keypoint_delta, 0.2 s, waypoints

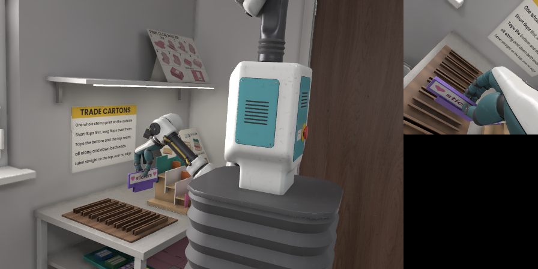R -199 362 1363, 0 100 0, -84 0 54, 1, tips 15 38 124, 24 54 125, 7 54 125, -10 42 56, -22 42 51. Base. Camera 575, 1 15 99, 100 -6 0

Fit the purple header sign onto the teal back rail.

R500493501497500501504500496t502515495i498493497m499492497r500500501l501499501 B500500500
